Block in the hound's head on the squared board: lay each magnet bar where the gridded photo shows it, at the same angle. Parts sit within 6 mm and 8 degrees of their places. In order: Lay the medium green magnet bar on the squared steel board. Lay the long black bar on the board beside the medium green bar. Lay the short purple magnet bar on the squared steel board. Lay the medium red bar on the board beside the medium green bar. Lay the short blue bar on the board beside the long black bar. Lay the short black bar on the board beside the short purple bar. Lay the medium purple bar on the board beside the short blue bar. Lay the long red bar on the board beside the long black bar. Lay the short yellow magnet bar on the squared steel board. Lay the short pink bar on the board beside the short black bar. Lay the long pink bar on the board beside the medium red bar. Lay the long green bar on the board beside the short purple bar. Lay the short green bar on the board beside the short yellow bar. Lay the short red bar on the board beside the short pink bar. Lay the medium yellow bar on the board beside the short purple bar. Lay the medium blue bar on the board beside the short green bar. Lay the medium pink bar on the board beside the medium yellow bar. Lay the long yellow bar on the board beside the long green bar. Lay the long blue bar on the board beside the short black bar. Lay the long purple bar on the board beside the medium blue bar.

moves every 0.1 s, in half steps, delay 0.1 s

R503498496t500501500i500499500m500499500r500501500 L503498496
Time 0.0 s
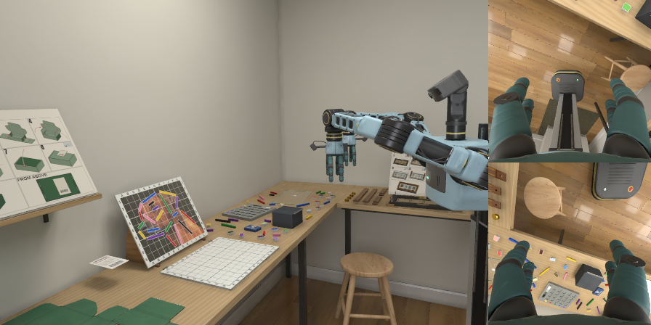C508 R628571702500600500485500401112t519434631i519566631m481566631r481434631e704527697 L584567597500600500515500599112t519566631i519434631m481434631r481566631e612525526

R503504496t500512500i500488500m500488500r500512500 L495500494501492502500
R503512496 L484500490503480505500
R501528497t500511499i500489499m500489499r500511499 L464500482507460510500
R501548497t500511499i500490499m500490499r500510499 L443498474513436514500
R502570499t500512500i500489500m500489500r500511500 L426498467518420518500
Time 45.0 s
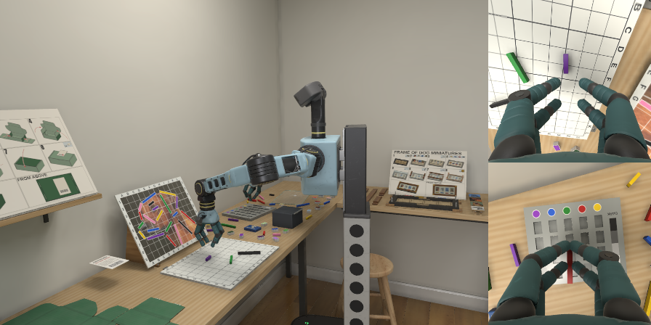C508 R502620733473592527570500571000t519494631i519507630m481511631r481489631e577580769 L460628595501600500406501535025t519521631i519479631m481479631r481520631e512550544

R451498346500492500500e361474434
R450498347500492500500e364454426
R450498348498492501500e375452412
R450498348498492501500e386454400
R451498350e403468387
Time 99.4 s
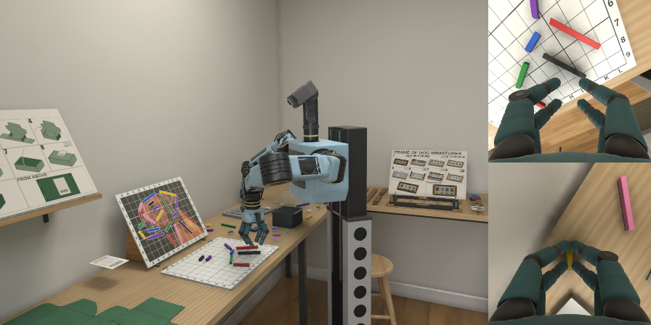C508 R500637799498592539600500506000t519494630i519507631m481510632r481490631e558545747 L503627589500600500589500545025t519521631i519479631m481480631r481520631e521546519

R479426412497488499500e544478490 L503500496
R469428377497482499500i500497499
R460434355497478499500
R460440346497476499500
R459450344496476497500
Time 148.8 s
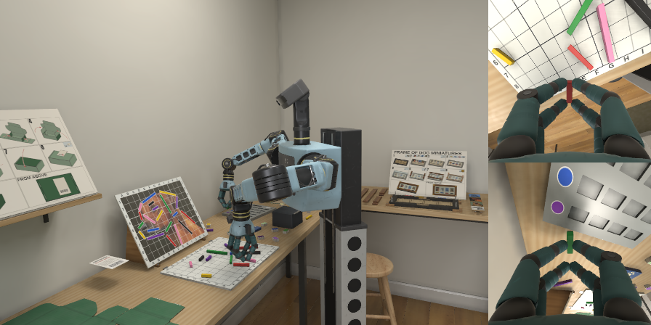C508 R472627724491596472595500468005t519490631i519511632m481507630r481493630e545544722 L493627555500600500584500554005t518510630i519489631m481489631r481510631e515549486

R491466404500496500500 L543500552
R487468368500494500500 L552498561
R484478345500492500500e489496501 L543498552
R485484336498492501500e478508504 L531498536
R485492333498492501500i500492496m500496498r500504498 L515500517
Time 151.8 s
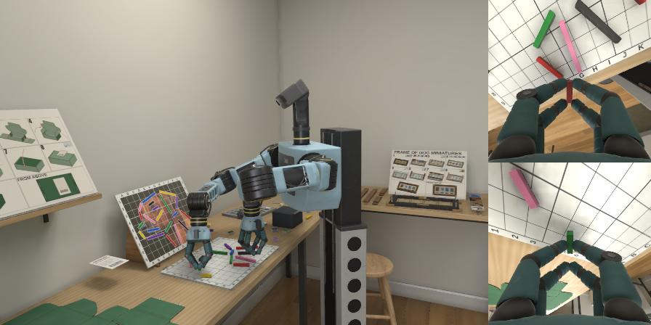C508 R454633553498595470600500493004t519490632i519511631m481506630r481494630e474579643 L502627567500600501584500554005t518511631i519489630m481489631r481510631e507550494

Ri500494498
hold
hold
hold
R501500506 L502498504
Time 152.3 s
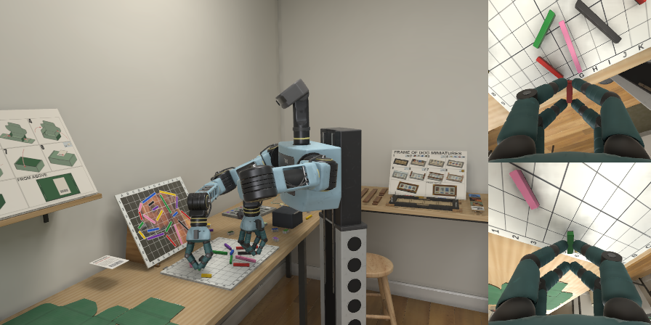C508 R454633553498595470600500493005t519491631i519512632m481507630r481494630e474579643 L502627567500600501584500554005t518511631i519489630m481489631r481510631e507550494

hold
hold
L501500502
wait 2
R502502499503500501500
R504508498
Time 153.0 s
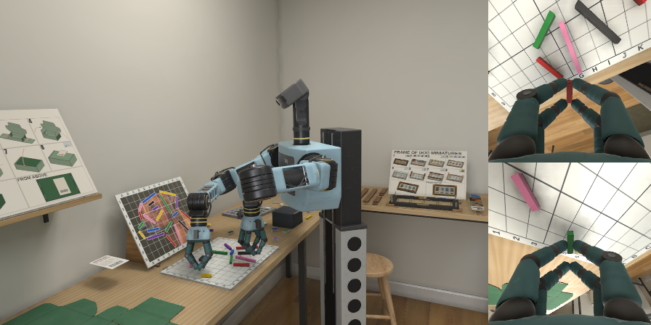C508 R454633553498595470600500493005t519491631i519512632m481507630r481494630e474579644 L502627568500600501584500554005t518511631i519489630m481489631r481510631e506550494

R504514498
R502518499
R501520502
R501518502
hold
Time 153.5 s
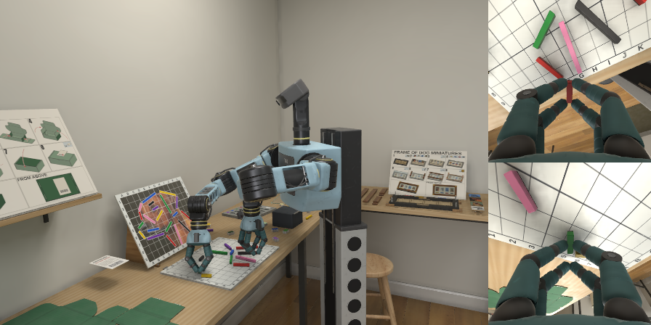C508 R454636553498596471600500493005t519491631i519512632m481507630r481494630e475580643 L502627568500600501584500554005t518511631i519489630m481489631r481510631e506550494

hold
hold
Rt500502500i500497499m500498500r500501500
R501500502t500501500i500501500m500499500r500499500
R501498502t500498500i500502500m500502500r500498500
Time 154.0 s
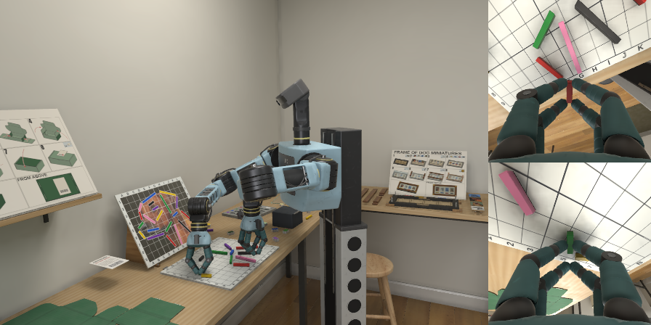C508 R454638553498596471600500493005t519490631i519511631m481507630r481494630e475581643 L502627568500600501584500554005t518511631i519489630m481489631r481510631e506550494

R501496502t500495500i500504500m500504500r500496500 Li500505498
R501482502t500489500i500510500m500511500r500489500
R503466505t500490500m500511501r500489501
R502450523t500494500i500505500
R504440549504500500500m500505500r500495500
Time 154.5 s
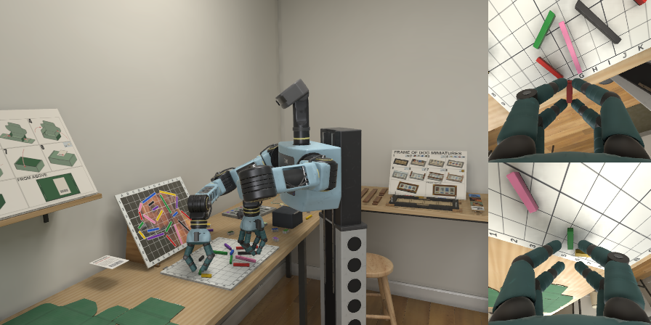C508 R454634553498596471600500493025t519480631i519521632m481517631r481483631e475580643 L502627567500600501584500554005t518511631i519489630m481489631r481510631e506550494

R506434590509500500500
R508436630513500498500
R507440655514500497500
R507448666516500497500 L499498503
R510458666519500497500 L485498501498498501500
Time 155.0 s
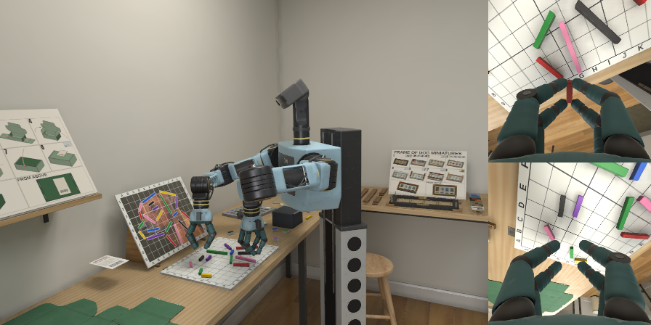C508 R455621576497597477600501492026t519479631i519521632m481520631r481480631e472575660 L502627568500600501584500554005t518511631i519489630m481489631r481510631e506550494

R511468668519498497500 L462500499498494501500
R511478668519498497500 L423500497498486501500
R509488669519500497500 L386500495500480500500
R508496667518500496500 L361500494500476500500
R508498663518500496500 L352500492500474500500m500506498r500494498e477500531
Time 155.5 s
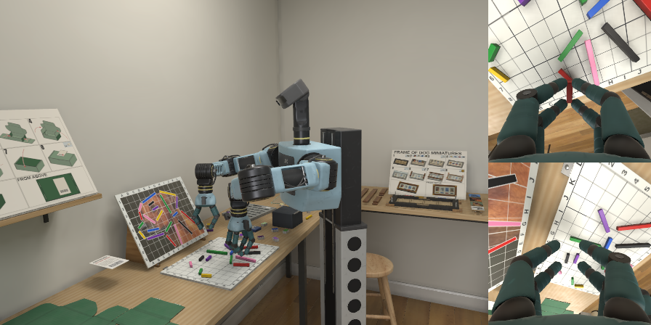C508 R456616612498599489600501493026t519479631i519521632m481520631r481480631e480569688 L488627567500600500580500561005t518511631i519489630m481489631r481510631e505551496

R509500647516500497500 L352504492499474503500t500496499i500506498m500507497r500493497
R510500624514500497500 L356508492499476503500t500495499i500507498m500508497r500492497
R506500586511500499500 L372518493499478503500
R505498551 L395526495499482503500i500508497
L429532497500488504500t500496498
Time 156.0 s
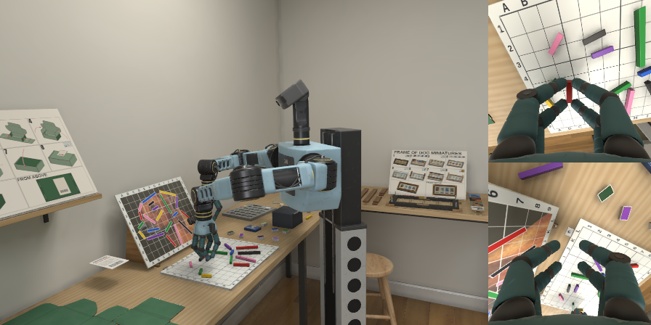C508 R457616639499600498600501493026t519479631i519521632m481520631r481480631e494564706 L457630566501600499567499574005t518510631i519489631m481490631r481510631e499553504

L461536497502492504500
R503500501502500499500 L483530497
L496524497
L501520497t500497499i500505498m500505498r500495498
L502518499
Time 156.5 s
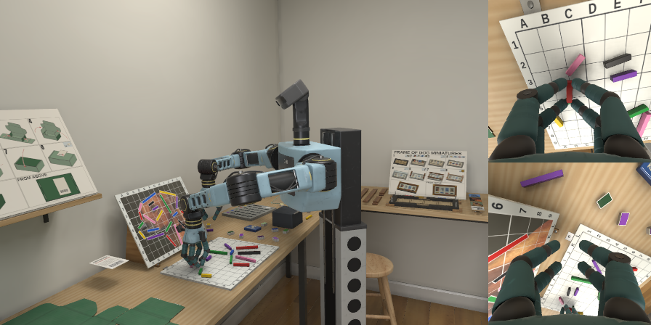C508 R457616641500600499600500493026t519479631i519521632m481520631r481480631e495564708 L450636566500600500564500577005t518510631i519489631m481490631r481510631e497557509

L502518499
L502516499
L504512498
hold
Li500506498m500506498r500494498
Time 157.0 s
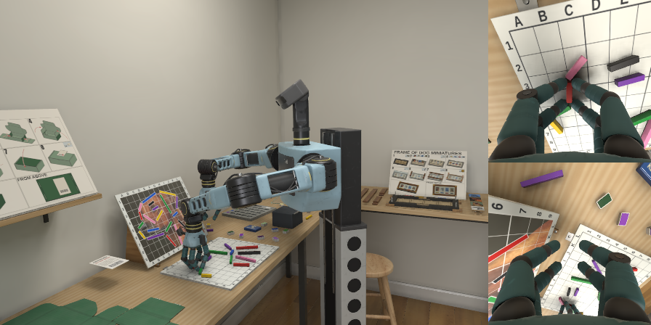C508 R457616641500600499600500493026t519479631i519521632m481520631r481480631e495564708 L450639566500600500564500577005t518510631i519489631m481489631r481510631e497559510

Lt500496498i500507497m500507497
Li500508497m500508497r500493497
hold
hold
hold
R502498495
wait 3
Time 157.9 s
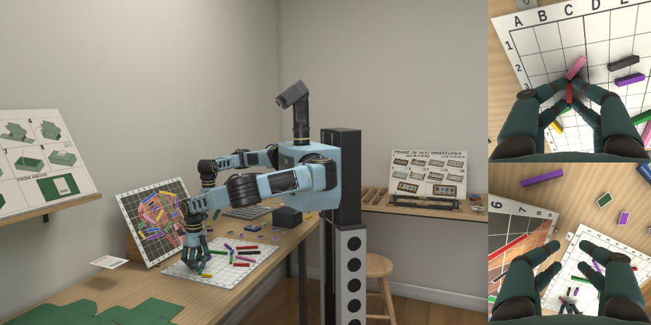C508 R457616640500600499600500493026t519479631i519521632m481520631r481480631e495564707 L450639566500600500564500577005t518510630i519489631m481490631r481509630e497559510

R504498498
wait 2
R502498499 L502502499t500498500i500504499m500504499r500497499
L502500499t499500500i500501500m500501500r500501500
Lt500502500i500498500m500498500r500502500
L504496498t500504500i500496500m500496500r500504500
L504484498t500509500i500491500m500491500r500509500
L502466499t500509500i500491500m500491500r500510500
L494444505t500506500i500494500m500494500r500507500
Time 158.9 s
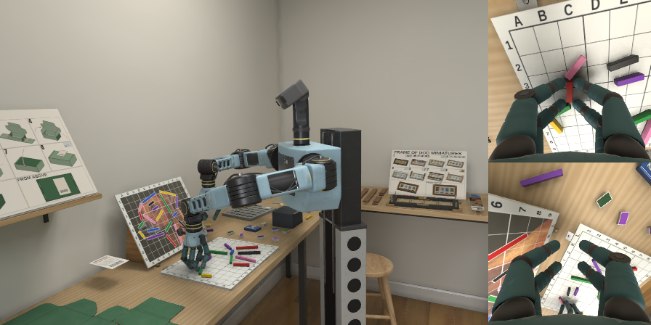C508 R457616640500600499600500493026t519479631i519521632m481520631r481480631e495564707 L450639566500600500564500577014t518515631i519485631m481486631r481514631e497559510

L486428513t500502500
L470422530
L458424543
L454432547
L460444542
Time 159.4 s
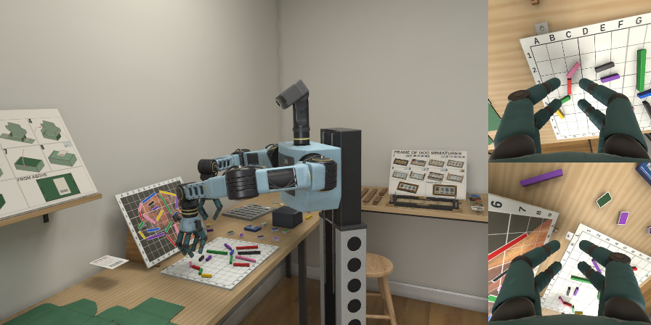C508 R457616640500600499600500493026t519479631i519521632m481520631r481480631e495564707 L445625570500600500564500577025t518521631i519479631m481480631r481521631e495553513

L474458528500500500500
L486470516
hold
hold
hold
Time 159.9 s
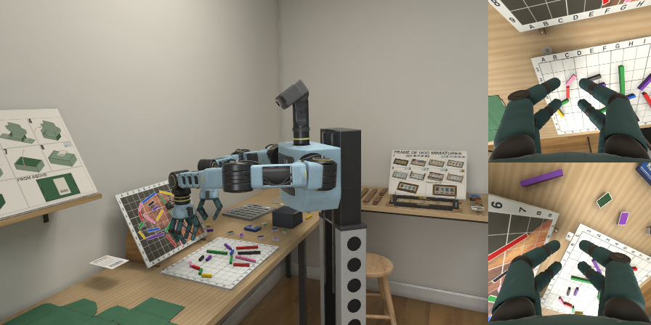C508 R457616640500600499600500493026t519479631i519521632m481520631r481480631e495564707 L439616576501600500564500577025t518521631i519479631m481480631r481521631e493551522

hold
hold
hold
L505498496
hold
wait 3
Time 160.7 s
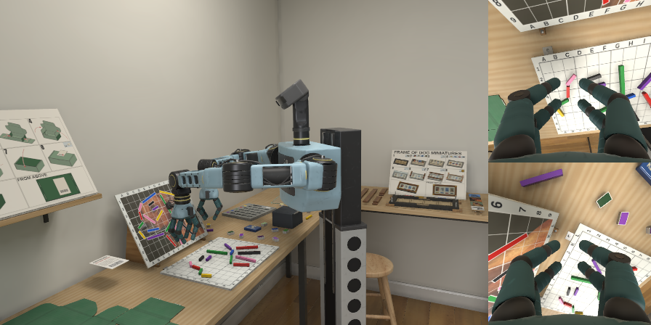C508 R457616640500600499600500493026t519479631i519521632m481520631r481480631e495564707 L439616576500600500564500577025t518521631i519479631m481480631r481521631e493551521

B499499498
B498498492
B496496483
B493494474
L503498501 B490492466
B488490457
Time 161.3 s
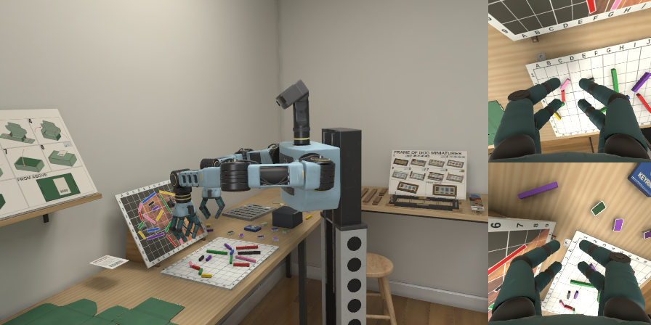C508 R461616647500600500599500488026t519479631i519521632m481520631r481480631e502564712 L440616583500600500567500574025t518521631i519479631m481480631r481521631e491550526

B486488449
B484486442
B482485437
B480484431
B478484426
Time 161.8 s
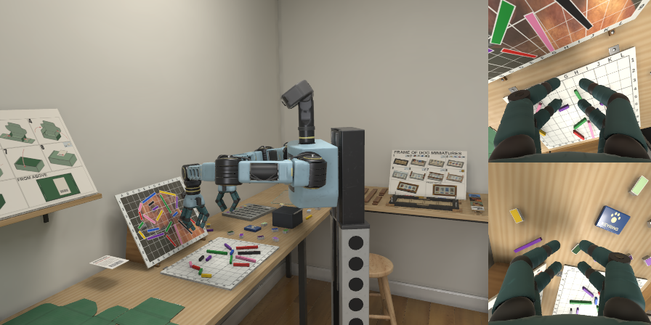C508 R479616674500600499595500469026t519479631i519521632m481520631r481480631e531564730 L446616615500600500580500559025t518521631i519479631m481480631r481521631e485550550

B477483422
B477482419
B477481417
L501500497 B476481416
B476481417
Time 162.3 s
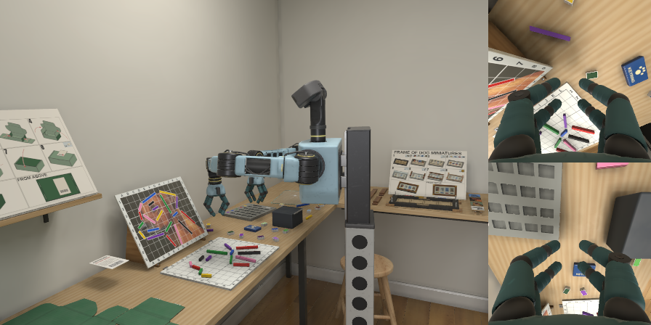C508 R515616707499600499582500443026t519479631i519521632m481520631r481480631e581564745 L466616660500600500594500534025t518521631i519479631m481480631r481521631e485550586

B476482418
B477482419
B478483422
B479483427
B480484432
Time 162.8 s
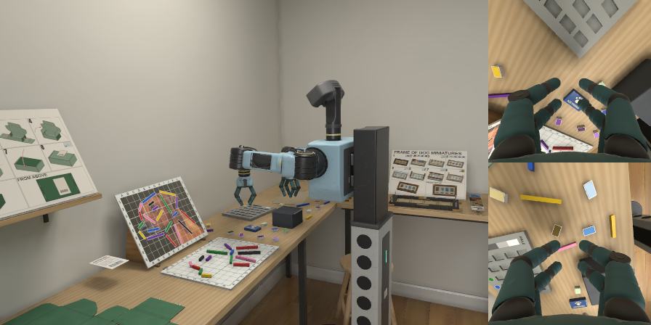C508 R561616728499600500561500421026t519479631i519521632m481520631r481480631e636564745 L500616698500600500600500504025t518521631i519479631m481480631r481521631e496551622

B482486437
B484487443
B486489451
B489490459
B491492467
